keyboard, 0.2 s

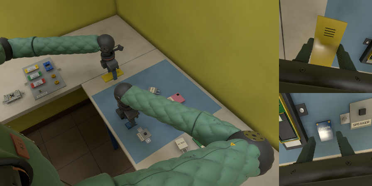R -106 880 575, 0 100 0, 55 0 -84, 48. L -203 826 843, 0 100 0, 54 0 -84, 52. Camera 922, -5 76 65, 100 6 0

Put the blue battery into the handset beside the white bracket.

R> d1 f8 w1 L> x10
